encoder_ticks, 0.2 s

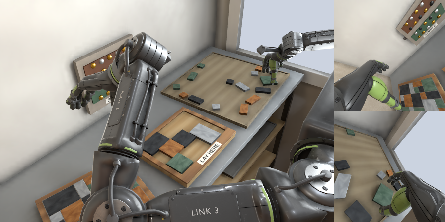R joints 86 99 -98 126 45 -75 87, 355 -494 38, 1 0 -100, 63 -78 1, 72, tips 15 3 125, 24 90 126, 7 90 125, -10 40 66, -21 39 60. L joints 95 49 -64 111 55 -104 44, 513 258 275, 14 30 -94, -99 0 -15, 96, tips 15 12 123, 21 -106 124, 4 -106 125, -13 -107 122, -28 -104 102. Torso joints 368. Base. Camera 45 570 701, 50 -60 -63, -80 -60 -5
3028,3175,933,3480,2565,1196,3041,72,15,3,125,24,90,126,7,90,125,-10,40,66,-21,39,60,3128,2605,1323,3316,2673,864,2547,96,15,12,123,21,-106,124,4,-106,125,-13,-107,122,-28,-104,102,368,0,0,2048

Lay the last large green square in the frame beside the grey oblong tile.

3022,3172,927,3478,2556,1203,3050,64,15,7,125,24,86,126,7,85,125,-10,40,66,-21,39,60,3128,2605,1323,3316,2673,864,2547,96,15,12,123,21,-106,124,4,-106,125,-13,-107,122,-28,-104,102,368,0,0,2048
